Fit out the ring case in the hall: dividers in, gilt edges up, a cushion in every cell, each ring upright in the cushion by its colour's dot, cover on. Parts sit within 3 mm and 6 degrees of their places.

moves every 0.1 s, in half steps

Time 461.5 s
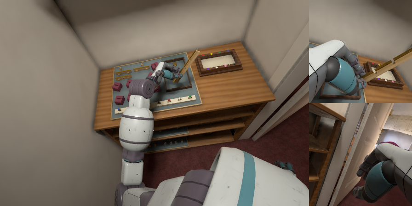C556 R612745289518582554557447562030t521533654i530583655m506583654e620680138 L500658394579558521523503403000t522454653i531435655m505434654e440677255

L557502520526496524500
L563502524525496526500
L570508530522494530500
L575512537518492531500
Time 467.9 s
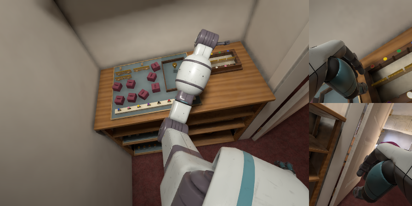C556 R612745289518582554557447562030t521533654i530583655m506583654e620680138 L532675440498600508509508401023t521464653i530420655m506420655e484669318

L398460493499498503500
L394468493
L392474493
L390482494
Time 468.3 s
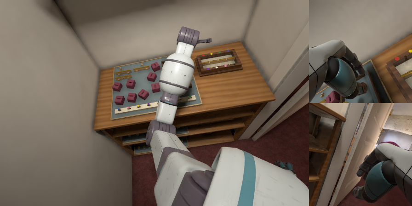C556 R612745289518582554557447562030t521533654i530583655m506583654e620680138 L509668439497600508510509401023t521464653i530420655m506420655e470667316

L392488493499500503500
L389492492
L389498492
L389500492501498502500
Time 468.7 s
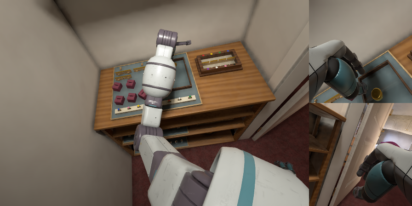C556 R612745289518582554557447562030t521533654i530583655m506583654e620680138 L486666437496600508509508401023t521464653i530420655m506420655e457665311

L389500492
L389500492
L389502492
L390506494
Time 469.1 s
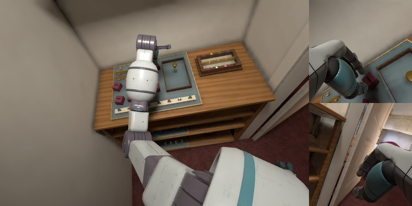C556 R612745289518582554557447562030t521533654i530583655m506583654e620680138 L463666436495600508510509401023t522464653i530420655m506420655e446663305

L390508494499498503500
L391516492
L391520492
L392526493501500502500
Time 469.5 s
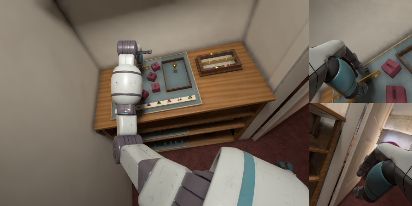C556 R612745289518582554557447562030t521533654i530583655m506583654e620680138 L439669434494600508510508401023t522464653i530420655m506420655e437660299

L395528494
L396536494502498504500
L398542493
L401546494
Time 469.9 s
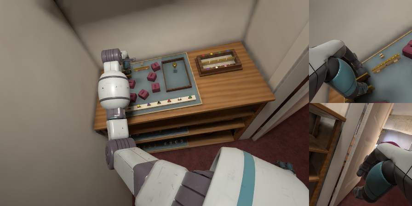C556 R612745289518582554557447562030t521533654i530583655m506583654e620680138 L417676433493599508511509401023t522464653i530420655m506420655e431658295

L410544494
L430536494
L452524495
L477512497
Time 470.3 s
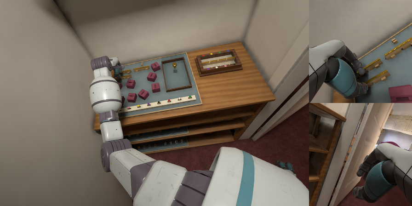C556 R612745289518582554557447562030t521533654i530583655m506583654e620680138 L401684432493599508511509401023t522464653i530420655m506420655e428656293

hold
L500500500
hold
L500504500t500498500i500503500m500502500
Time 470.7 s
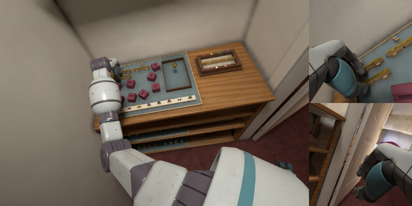C556 R612745289518582554557447562030t521533654i530583655m506583654e620680138 L401685432492599508511509401023t522464653i530420655m506420655e428656293

L499516503501500502500t500495500i500506500m500505500
L497528503t500495500i500506500m500505500
L499532503t500495500i500507500m500505500
L499528503t500495500i500506500m500505500
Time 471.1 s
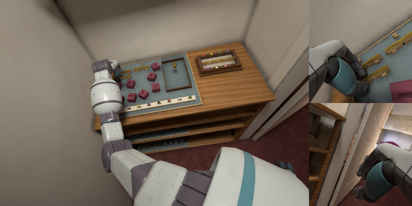C556 R612745289518582554557447562030t521533654i530583655m506583654e620680138 L400689432492599509511509401012t522458653i530427655m506425655e429657293

L500518500t500496500i500507500m500505500
Lt500495500i500507500m500505500
Lt500495500i500505499m500506500
Lt499500500i500502499m500506500
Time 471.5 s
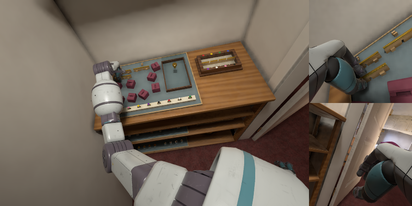C556 R612745289518582554557447562030t521533654i530583655m506583654e620680138 L400691432492599509511510401002t522455654i530433656m506432655e430658293

Lt500491497i499508497m500502498
Lt502482493i499514495m500503497
Lt503474490i499518493m500505496
L500496500500502500500t503476491
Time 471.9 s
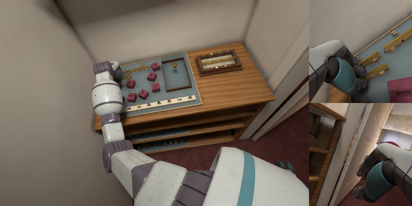C556 R612745289518582554557447562030t521533654i530583655m506583654e620680138 L400692432492599509511510401000t522453653i531434655m506433654e430658292

L507476501m500506497
L518454501500504500500
L545438504500514500500
L572436505500524500500
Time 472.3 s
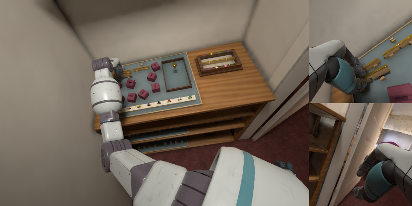C556 R612745289518582554557447562030t521533654i530583655m506583654e620680138 L405683433492599509506510401000t522454653i532435655m505433654e428656293

L588436507500528500500
L592438509500530500500
L596440510500530500500
L601448510500532500500
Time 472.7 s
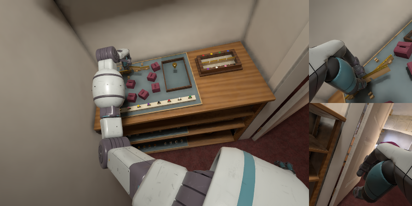C556 R612745289518582554557447562030t521533654i530583655m506583654e620680138 L424670434493599511485510402000t522454653i532435655m505433654e427653296

L605458510499532498500
L606466512499530498500
L610474510502528499500
L611482509501528497500
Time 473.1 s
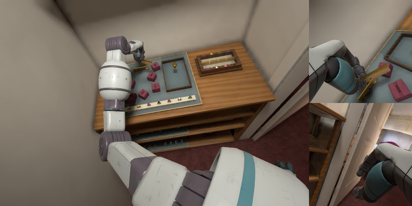C556 R612745289518582554557447562030t521533654i530583655m506583654e620680138 L446663437495599513464510407000t522454653i532435655m505433654e428651302

L612490511499528498500e528502533
L612494511499526498500
L615500512499526498500
L612498511502528499500
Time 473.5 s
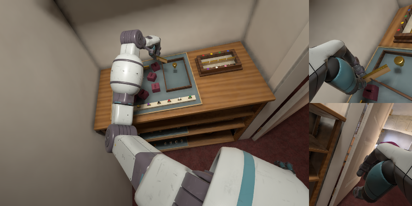C556 R612745289518582554557447562030t521533654i530583655m506583654e620680138 L470662439497599513447510416000t522454653i532435655m505433654e434650309

L612498511502528499500
L611500509502528499500
L612500511499528498500
L610500512499528498500e554500544
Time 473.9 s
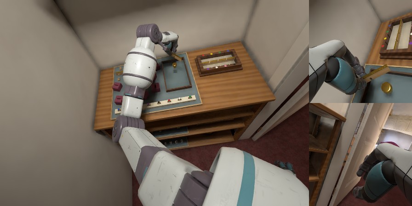C556 R612745289518582554557447562030t521533654i530583655m506583654e620680138 L494662441500599514431510429000t522454653i532435655m505433654e442650317

L612498511502528499500e559502544
L612500511502526499500e560502541
L611502509500526500500e563498542
L611504509500526500500
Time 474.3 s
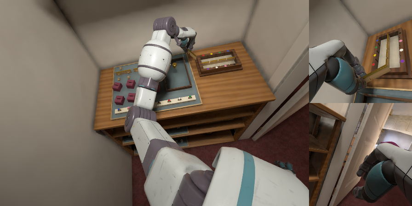C556 R612745289518582554557447562030t521533654i530583655m506583654e620680138 L518662443502599514418510444000t522454653i532435655m505433654e455649327

L610510512502526499500
L610516512502526499500
L608522511502528499500
L608528511500530500500
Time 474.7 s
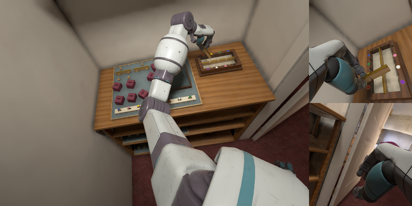C556 R612745289518582554557447562030t521533654i530583655m506583654e620680138 L542665446505599514408510461000t522454653i532435655m505432654e470648335

L603538511500530500500
L602544512502530499500
L598548509502528499500t503476490i497518492m501506497
L592546509502526499500
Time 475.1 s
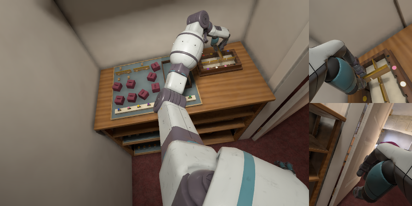C556 R612745289518582554557447562030t521533654i530583655m506583654e620680138 L564674448508599512402510483000t522454653i531435655m505432654e488645342

L571540508502518499500
L546530506500510500500
L521516502
L506504499502502499500
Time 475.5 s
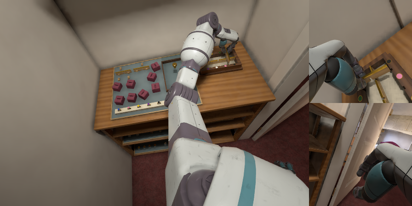C556 R612745289518582554557447562030t521533654i530583655m506583654e620680138 L575681449509599511401510492000t521454653i529435655m506432654e498643345

hold
hold
L499502498500496500500
L499502498497492499500
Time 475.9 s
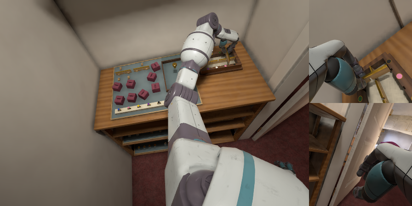C556 R612745289518582554557447562030t521533654i530583655m506583654e620680138 L575681449509599512401510491000t521454653i529435655m506432654e498643344

L498502496497490499500
L498500496499492498500
L499500498
L500498500500498500500
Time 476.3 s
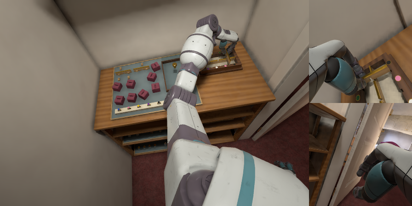C556 R612745289518582554557447562030t521533654i530583655m506583654e620680138 L575681448509599511402511486000t521454653i529435655m506432654e496645343

hold
hold
hold
L501500502499502498500
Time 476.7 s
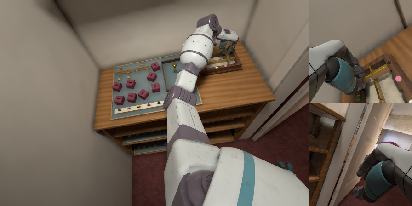C556 R612745289518582554557447562030t521533654i530583655m506583654e620680138 L575681448509599511402511486000t521454653i529435655m506432654e496645343

L503502501
L503504501
L500506500
L500508500t505476491i499517493
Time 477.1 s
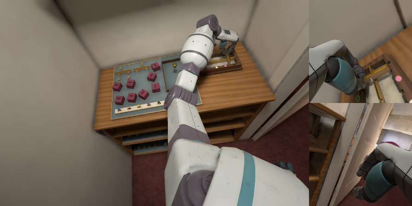C556 R612745289518582554557447562030t521533654i530583655m506583654e620680138 L575682448510599511402511486000t521454653i529435655m506432654e497645343

L500510500
L501510497
L500508496
L500510496
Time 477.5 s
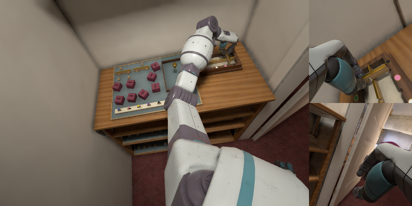C556 R612745289518582554557447562030t521533654i530583655m506583654e620680138 L575684448510599511402511486000t519453653i527435655m506432654e497645343

L498512496498502501500
L501512497496502500500
L502500499500500500500
L500500500503498501500
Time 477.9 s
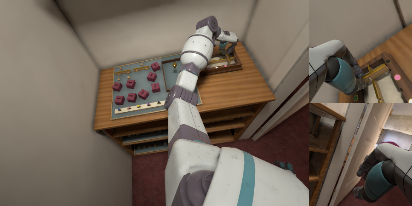C556 R612745289518582554557447562030t521533654i530583655m506583654e620680138 L575684448510599510402511486000t519453653i527435655m506432654e498645343

L499500498
hold
hold
hold
L500498500
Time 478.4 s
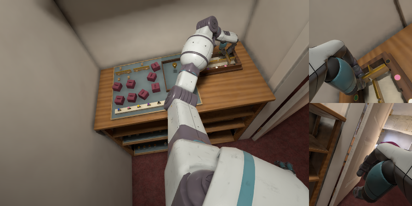C556 R612745289518582554557447562030t521533654i530583655m506583654e620680138 L575684448510599511402511486000t519453653i527435655m506432654e497645343

L499494498
L498490496504504500500
L497490493510508502500
hold
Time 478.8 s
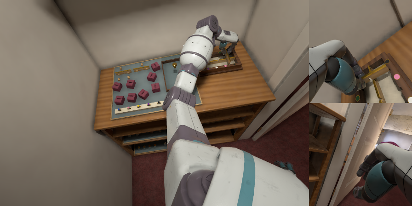C556 R612745289518582554557447562030t521533654i530583655m506583654e620680138 L575682447509598515401511490000t520453653i527435655m506433654e496646342

L499498498503504501500
hold
Lt507476491i502518493m500505498
hold
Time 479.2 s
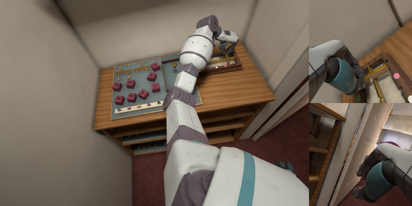C556 R612745289518582554557447562030t521533654i530583655m506583654e620680138 L575682448509598515401511491000t521453653i529435655m506432654e495646342

L502500499499498498500
L501502502497498499500
L501502502496498500500
L502500504496498500500
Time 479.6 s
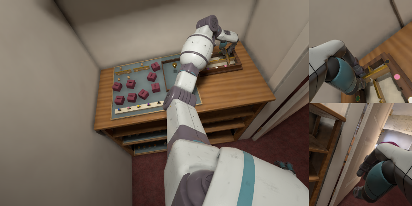C556 R612745289518582554557447562030t521533654i530583655m506583654e620680138 L575682448510599513401511489000t521454653i531435655m506432654e496646343

hold
hold
L502502499
L503504501
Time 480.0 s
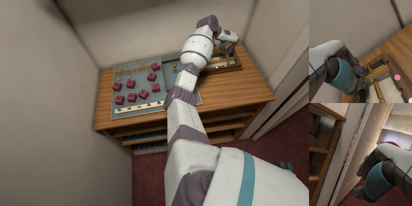C556 R612745289518582554557447562030t521533654i530583655m506583654e620680138 L575682448510599512401511489000t521454653i531435655m506432654e497645343

L504506500
L503506501
L500506500
L499506498
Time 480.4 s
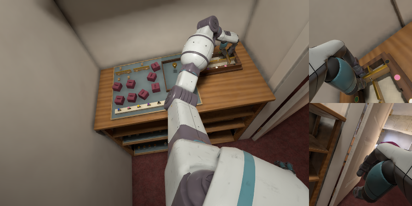C556 R612745289518582554557447562030t521533654i530583655m506583654e620680138 L576683448510599512401511489000t521454653i531435655m506432654e497645343

L498506496
L499508498497498499500
L499510498
L499510498497500499500
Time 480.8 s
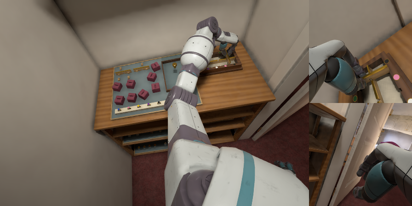C556 R612745289518582554557447562030t521533654i530583655m506583654e620680138 L575685448510599511401512488000t521454653i531435655m506432654e497646342

L500510500496502500500
L502500499500500500500
L501500497
hold
